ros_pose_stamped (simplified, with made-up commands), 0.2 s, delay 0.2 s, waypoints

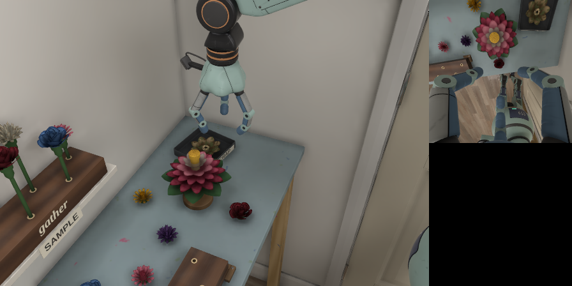R 463 248 274, 2 0 -100, -26 -97 -1, 70, tips 0 -43 146, 37 21 147, -37 22 146. Base. Camera -55 692 790, 60 -48 -65, -65 -76 -3
pose: {position: {x: 0.4633, y: 0.2483, z: 0.2742}, orientation: {x: -0.991, y: 0.132, z: -0.008, w: 0.003}}
gripper: {position: 0.0698}
thumb: {thumb_x: 0.0000, thumb_y: -0.0429, thumb_z: 0.1463}
index: {index_x: 0.0371, index_y: 0.0212, index_z: 0.1466}
middle: {middle_x: -0.0372, middle_y: 0.0217, middle_z: 0.1464}
base: {forward: 0.0000, left: 0.0000, turn_left: 0.000}

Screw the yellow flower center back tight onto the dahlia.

pose: {position: {x: 0.4412, y: 0.2371, z: 0.2786}, orientation: {x: -0.992, y: 0.127, z: -0.003, w: 0.000}}
gripper: {position: 0.0703}
thumb: {thumb_x: 0.0000, thumb_y: -0.0446, thumb_z: 0.1461}
index: {index_x: 0.0387, index_y: 0.0220, index_z: 0.1464}
middle: {middle_x: -0.0369, middle_y: 0.0220, middle_z: 0.1462}
base: {forward: -0.0002, left: -0.0001, turn_left: 0.000}
